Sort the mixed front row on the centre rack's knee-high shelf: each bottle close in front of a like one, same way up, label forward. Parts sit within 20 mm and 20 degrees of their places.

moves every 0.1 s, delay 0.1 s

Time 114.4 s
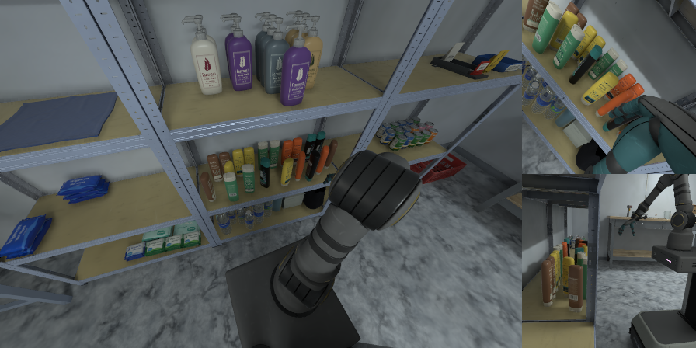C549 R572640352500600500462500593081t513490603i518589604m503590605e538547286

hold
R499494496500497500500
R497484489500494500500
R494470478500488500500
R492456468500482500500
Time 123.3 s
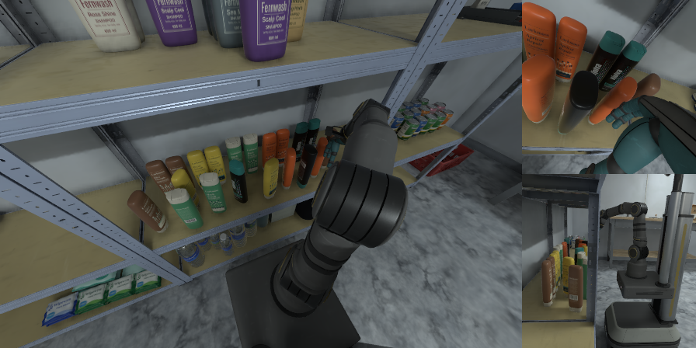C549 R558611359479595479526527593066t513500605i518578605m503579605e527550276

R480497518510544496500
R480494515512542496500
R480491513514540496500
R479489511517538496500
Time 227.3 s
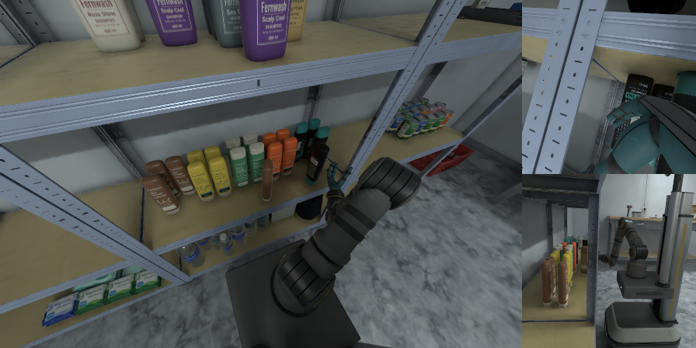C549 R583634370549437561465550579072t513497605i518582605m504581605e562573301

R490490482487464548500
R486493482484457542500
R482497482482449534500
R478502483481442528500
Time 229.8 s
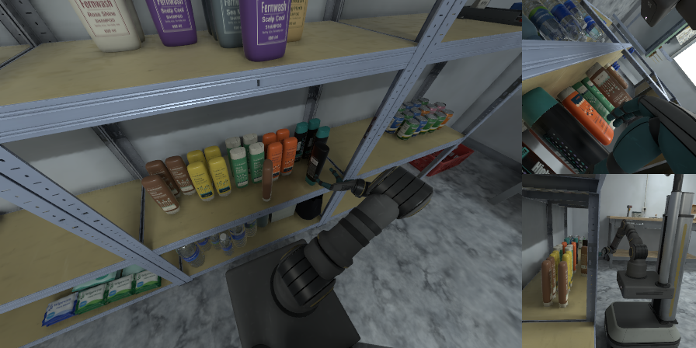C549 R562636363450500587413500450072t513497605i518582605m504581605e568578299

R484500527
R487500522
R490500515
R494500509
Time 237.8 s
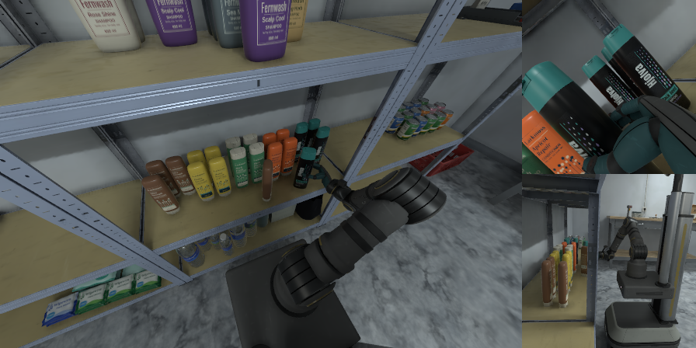C549 R544637369403500524524501597040t515510605i519563606m505563606e567573294

R527500495t499490500i499514500m499514500
R533499494
R532495495504499500500t499497500
R527491495508499498500
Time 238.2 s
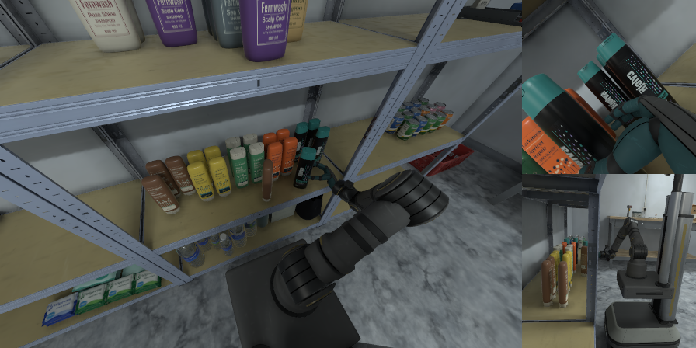C549 R551637368403500524524501597064t513501605i518577606m504577606e569574293

R514485498514498495500
R504480501518497492500
R495476503520496487500
R492474504520496483500
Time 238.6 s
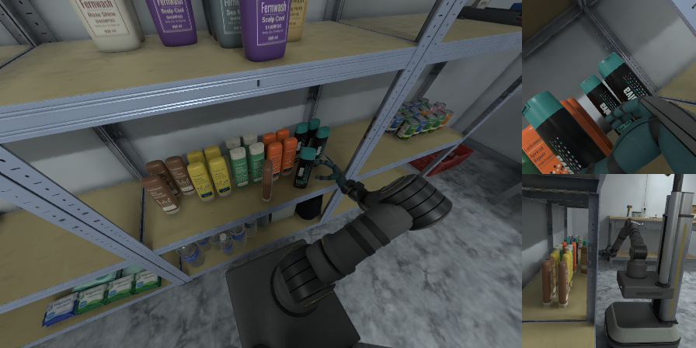C549 R557633366403502522522489597066t513500605i518579606m504579606e571576292

R490472504518496478500
R490472503515496474500
R489471502511497470500
R490471502507498467500
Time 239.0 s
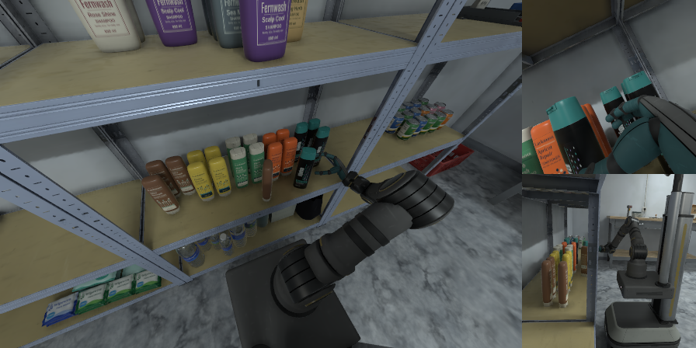C549 R554625368404518520513466593066t513500605i518579606m504579606e567571291

R489471501502501465500
R489471501497503463500
R488471500492507462500
R487471500488510462500
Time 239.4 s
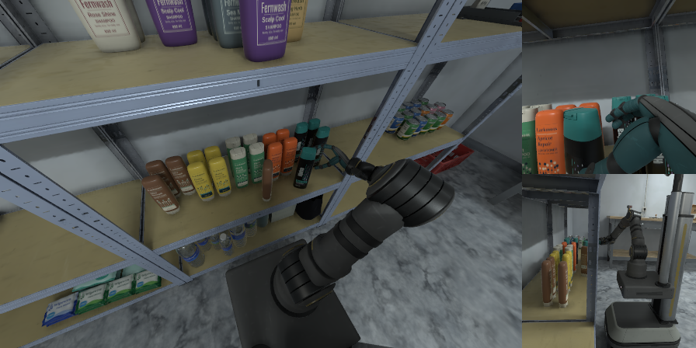C549 R552618368416550521499460592066t513500605i518579606m504579606e554560286

R485472501485516462500
R484472501483520463500
R483474502481526464500
R483475502482530466500e428500468
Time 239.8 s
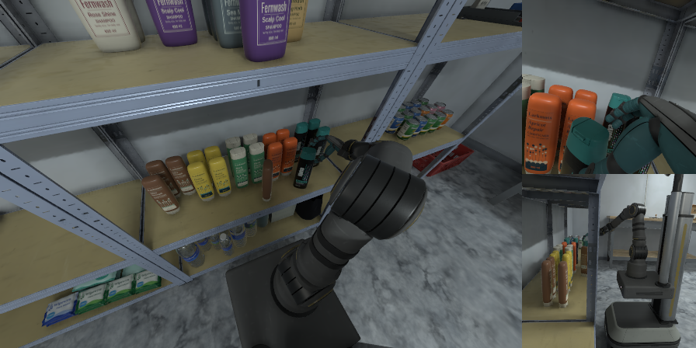C549 R548610368446582519498476597066t513500605i518579606m504579606e531550278

R484478504486530471500e436505476
R486482505491527476500e447508485
R491489504495519484500
R495494503
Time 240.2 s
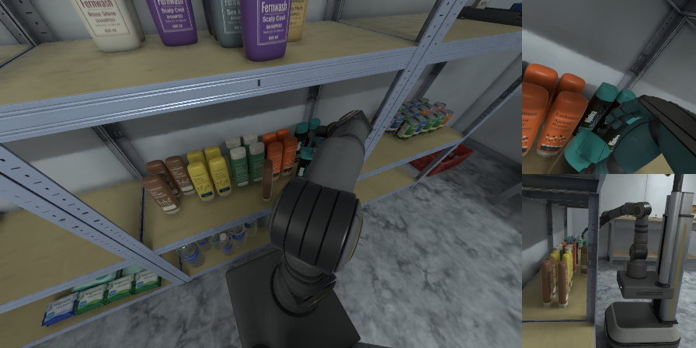C549 R545604369481597514523490597066t513500605i518579606m504579606e511551269

hold
hold
hold
hold
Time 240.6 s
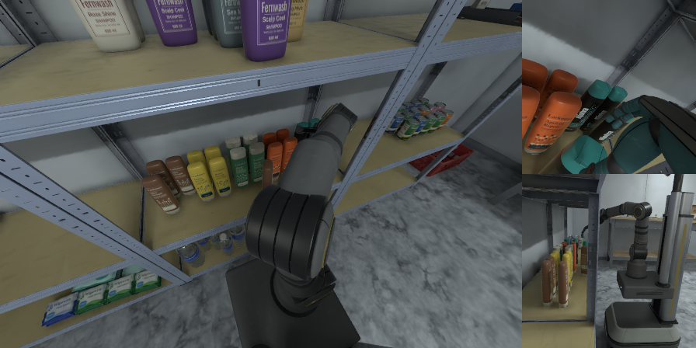C549 R544602369489598514531490595066t513500605i518579606m504579606e506552269

R499508500499497500500t500501500i499499500m500498500
R498515500499494500500t500507500i499493500m500492500
R498523499499494500500t500510500i500489500m500488500
R499526500t500510500i500490500m500488500
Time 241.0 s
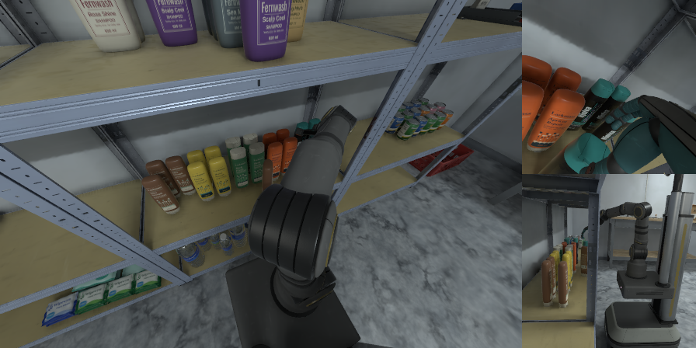C549 R543605369489599513528491596060t513503605i517575606m504575606e507551269

R499524500500498500500t500509500i500490500m500488500
R500520500t500509500i500489500m500487500
R500513500t500509500i500488500m500487500
R500507500t500510500i500488500m500497500
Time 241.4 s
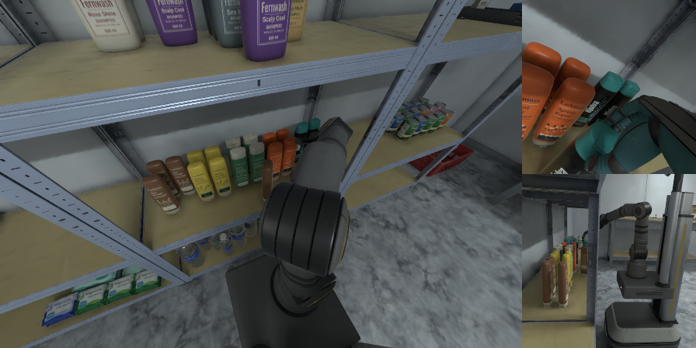C549 R543612369489599512525491596035t513514605i518562606m504560606e510551269

Rt500498500i500496500m500501499
Rt500512497i500492497m500494497
Rt501524493i499485494m500489496
Rt503535488i499480492m500486496
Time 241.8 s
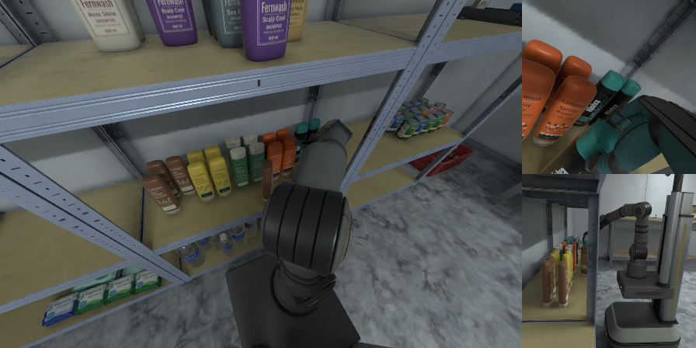C549 R543613369489599513525491596032t513514605i518558606m504559605e510551269

Rm500488496
R500500501i499479493m500487496
R500495501
R500490501
R500489500
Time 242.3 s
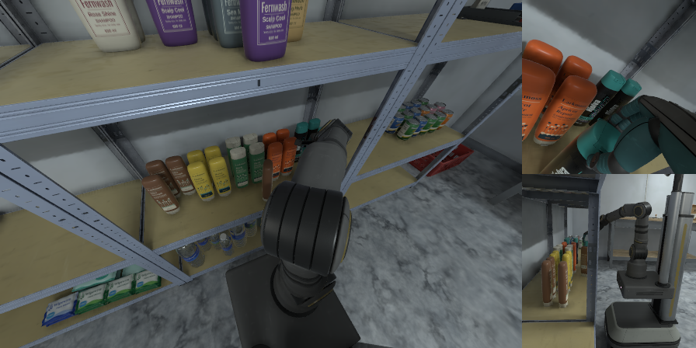C549 R543613369489599512525491596030t513515605i517558605m503558606e510551269

hold
hold
R501496501
hold
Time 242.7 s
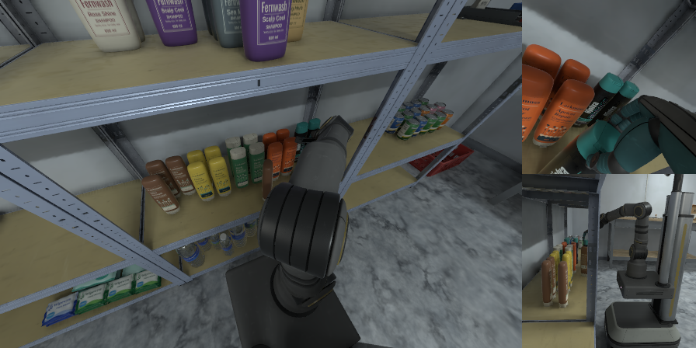C549 R543610369489599512525491596030t513515605i517558605m503558606e509551269

hold
R503497506499493500500
R506495513499486500500
R510494523499476500500
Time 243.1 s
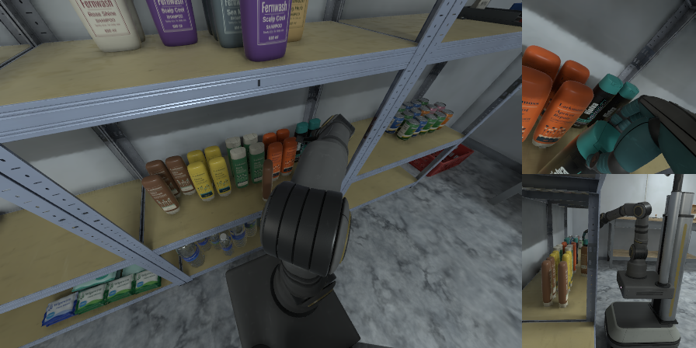C549 R543610370488599512523491597030t513515605i517558605m503558606e510551269

R514495531499470500500t501533488i500479492
R517497537499467500500
R517499540500467500500
R512500541500471500500
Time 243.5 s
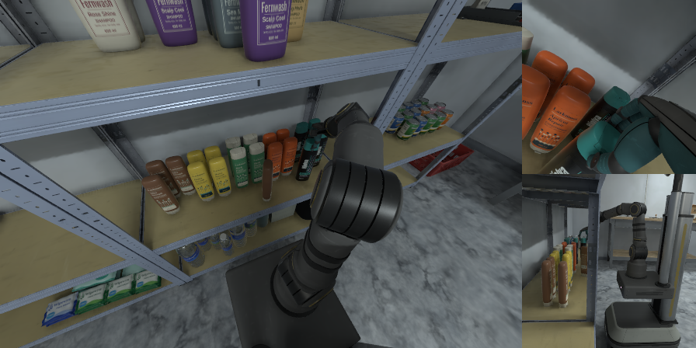C549 R547608378486599506492493599030t512515605i517557605m503558606e526550277

R505501540500475500500
R500504538500481500500
R498506534500487500500
R498508524
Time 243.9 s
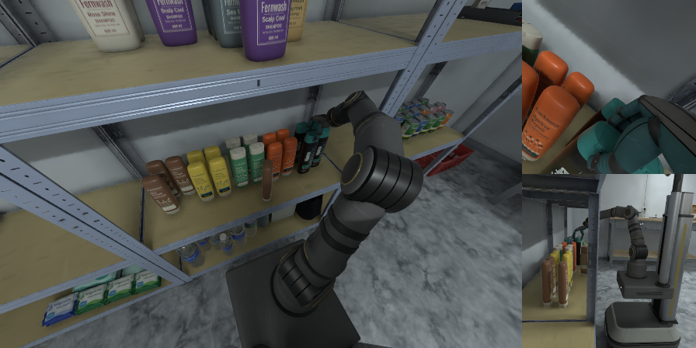C549 R552606393485599501465493594030t512515604i517557605m503558606e547553293

R499509514
R499509506
R499507502e505503501
hold
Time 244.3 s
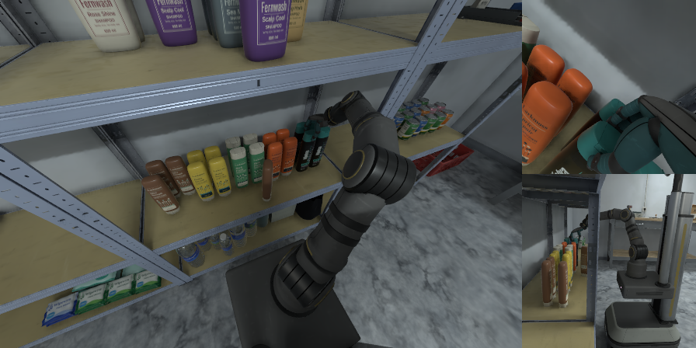C549 R551609398485599501461493592030t512515604i517557605m503558606e551557299

hold
R500501500
hold
hold
R501502500t501517496i500489497m501493498
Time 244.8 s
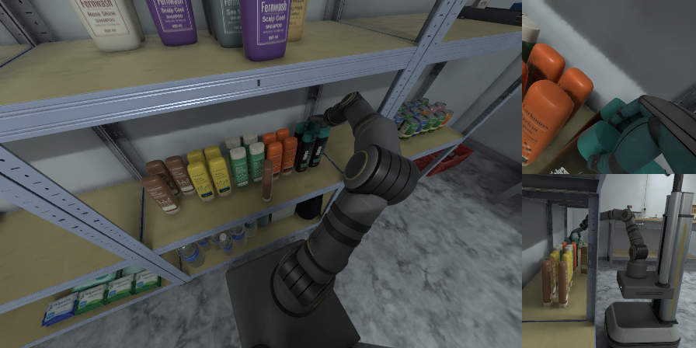C549 R549613395485599501462493592030t512515604i517557605m503558606e549561296

R501502499t500501500i500500501m500499500
Rt500499500i500501500m500501500
R501501498t500499500i500502500m500502500
R501495499t500499500i500502500m500503500
R500487499t500498500i500503500m500503500
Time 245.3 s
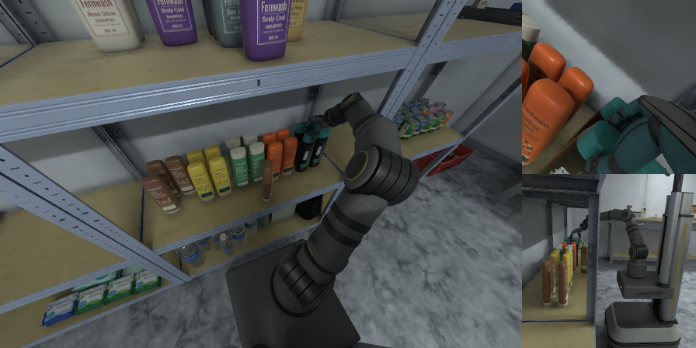C549 R549613395485599501462493592035t512512604i517559606m503559606e549561296

R500479500t500494499i500509499m500509499
R498475499500499500500t500491499i500513499m500513499
R494479491501498503500t501488500i501516500m500516500
R488486479502495507500t501492500i501512500m501511500
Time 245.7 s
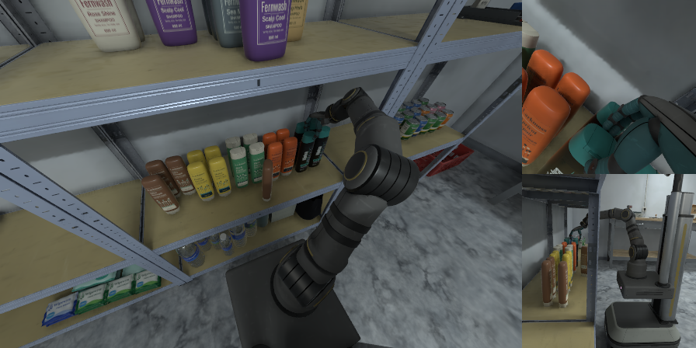C549 R549608394485599501462493592047t512508604i517567605m503567605e548560296

R480495464502490512500
R472501454501483515500t500499500
R465503451498475516500
R460501452495468516500
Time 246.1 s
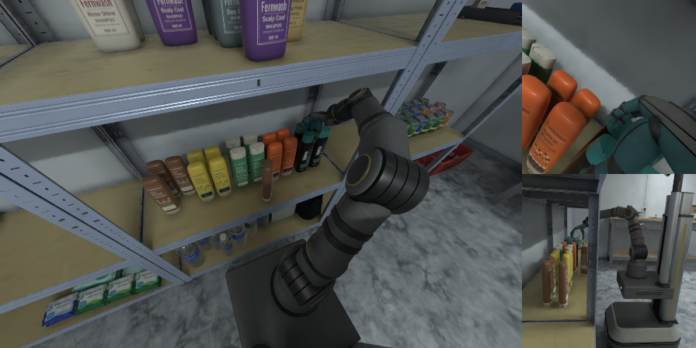C549 R544605386475597501455487589066t513500604i518578605m504578606e546557289

R457499456491463515500
R454497459489460514500
R451497462487459511500
R448498464486458509500
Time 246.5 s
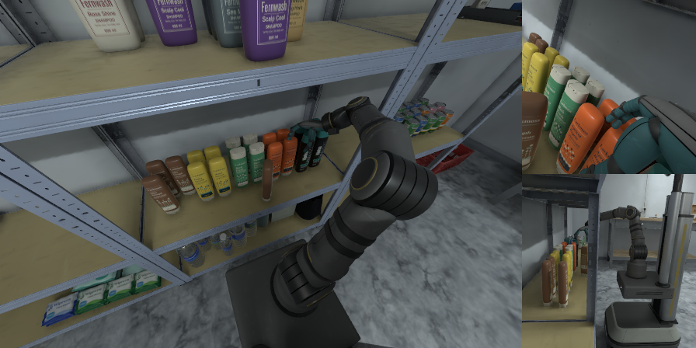C549 R530605371463592484430483569066t513500604i518579605m504578606e547557288

R446499466484458505500
R446500469484459502500
R452500474485464499500
R461500479488470497500
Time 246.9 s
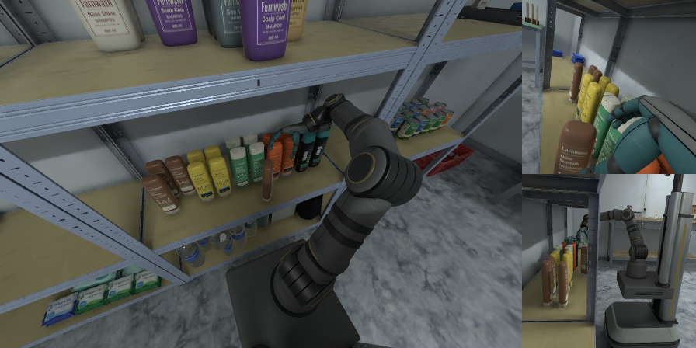C549 R514604360470584456408486535066t513500604i518579605m504578605e549561297

R474500487492480497500
R486500493
hold
hold
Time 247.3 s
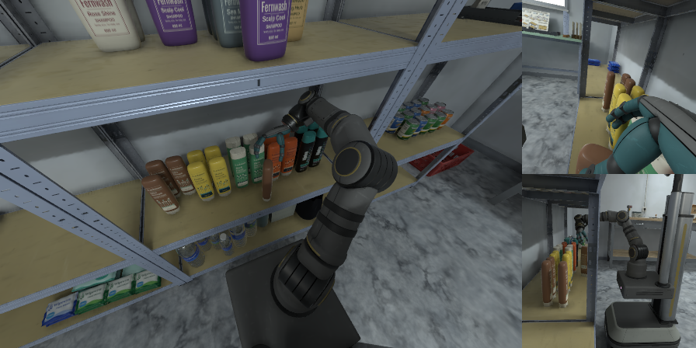C549 R508601357486579441401491510066t513500604i518579605m504578606e550561307

hold
hold
R499508500499501500500t500507500i500494500m500495500
R499517500499503500500t500513500i500488500m500489500
R499527500t500513500i500488500m500488500
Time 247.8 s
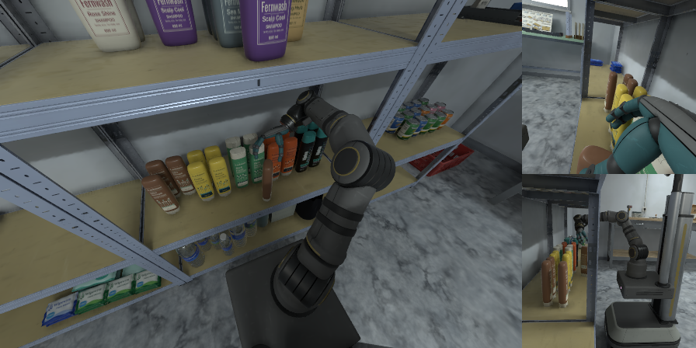C549 R507601356487579440401491509065t513501604i518578605m504578605e550561307

R500531500t500512500i500488500m500488500e509506503
R500530500t500511500i500488500m500488500
R500525500t500510500i500488500m500487500
R500516500t500503500m500491500
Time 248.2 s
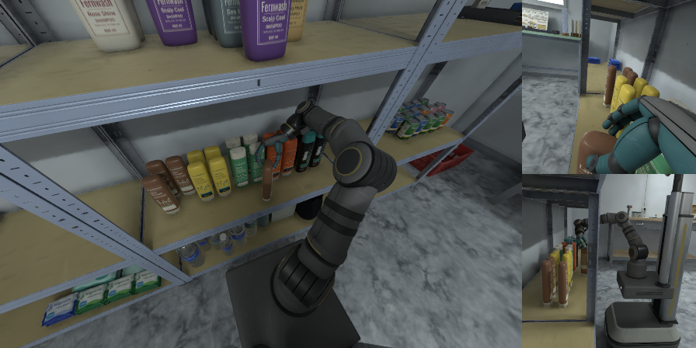C549 R507610356486578440401491512035t513515604i518563605m504563606e552563308

Rt500507499i500496499m500499499
R500505500t500521494i499490496m500496497
Rt501533489i499483494m500493496
Rt501531489i499482494m500491496
